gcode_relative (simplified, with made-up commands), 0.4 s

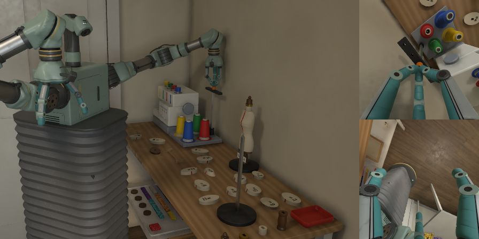R 278 -418 398, 0 0 -100, -71 -71 0, 142, tips 0 -82 147, 71 41 147, -71 41 147. L 438 627 313, 5 3 -100, -76 -64 -6, 0, tips 0 8 147, 7 -4 148, -6 -4 148. Base. Camera 980 -1225 696, -35 89 -29, 93 37 3

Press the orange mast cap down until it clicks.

T1 G91 G1 X-0.3 Y-0.7 Z-0.1
T2 G91 G1 X-0.9 Y-0.5 Z-7.8
T2 M100 (thumb) 0.0 -9.3 -4.4
T2 M100 (index) -11.5 5.7 -7.5
T2 M100 (middle) 11.8 5.8 -7.4
